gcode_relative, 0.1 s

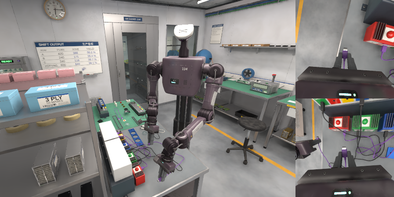R 422 -98 169, 34 9 -94, -46 -85 -25, 16. L 566 40 74, 24 -13 -96, -48 -88 0, 16. Base. Camera 1120 245 790, -83 -42 -36, -45 89 -2

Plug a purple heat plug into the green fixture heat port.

T1 G91 G1 X0.0 Y0.0 Z0.0 A0.1 B-0.2 C-0.1 S0.0
T2 G91 G1 X-11.5 Y6.2 Z14.6 A-0.5 B-0.5 C2.8 S0.0
